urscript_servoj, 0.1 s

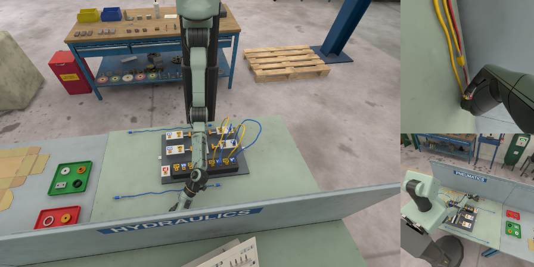R joints -3 35 46 -54 -44 9, 819 -110 17, 10 -74 -67, 99 11 4, 0, tips 19 42 148, 22 69 150, 8 52 88, -14 49 78. Torso joints 685. Base. Camera 1076 64 1033, -62 -4 -79, -5 100 -1
servoj([-0.0567, 0.6102, 0.8076, -0.9480, -0.7660, 0.1573])
rq_move(255)
set_thumb([0.019, 0.042, 0.148])
set_index([0.022, 0.069, 0.150])
set_middle([0.008, 0.052, 0.088])
set_ring([-0.014, 0.049, 0.078])
set_torso([0.685])
set_base([0.000, 0.000, 0.0000])

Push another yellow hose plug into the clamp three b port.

servoj([-0.0566, 0.6110, 0.8058, -0.9474, -0.7655, 0.1571])
set_thumb([0.023, 0.071, 0.136])
set_index([0.027, 0.041, 0.137])
set_middle([0.008, 0.052, 0.084])
set_ring([-0.014, 0.049, 0.074])
set_base([0.000, 0.000, 0.0001])
